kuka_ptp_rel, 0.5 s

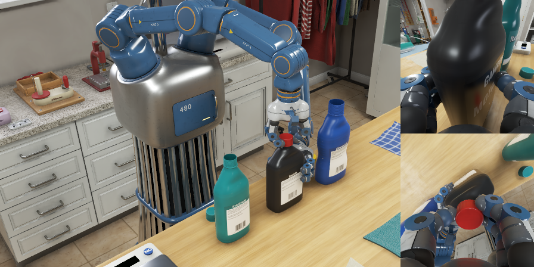R joints -23 79 -29 39 9 70 139, 638 -18 1125, 0 0 -100, -61 -80 0, 27, tips 0 -25 115, 21 19 115, -7 29 117. L joints 24 91 17 66 -91 -49 101, 636 5 1003, 58 -81 -9, -81 -58 0, 62, tips 0 49 116, 16 -36 118, -15 -36 118. Torso joints 408. Camera 1395 -824 1765, -72 49 -49, 60 80 -7

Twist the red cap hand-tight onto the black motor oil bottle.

R: PTP_REL {A1 0.02, A2 1.31, A3 -2.02, A4 -2.35, A5 2.11, A6 1.51, A7 12.83}
R: GRIP(9.7)
R: SET_thumb({thumb_x 0.0, thumb_y 0.9, thumb_z 0.0})
R: SET_index({index_x 0.2, index_y 3.2, index_z 2.0})
R: SET_middle({middle_x -2.1, middle_y -1.4, middle_z -1.0})
L: PTP_REL {A1 -0.07, A2 0.07, A3 -0.08, A4 -0.21, A5 -0.05, A6 -0.05, A7 0.20}
L: GRIP(47.3)
